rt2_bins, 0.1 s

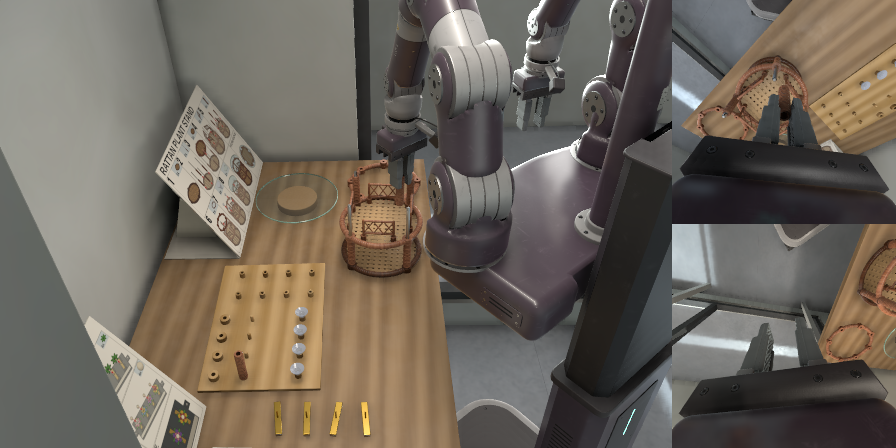R 292 -276 308, 1 0 -100, 34 94 0, 31. L 361 48 268, 0 1 -100, 2 100 1, 16. Base. Camera -406 760 1010, 63 -45 -63, -61 -79 -5

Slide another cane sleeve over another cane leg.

0 128 128 128 128 128 128 170 128 125 129 128 128 127 255 128 128 128
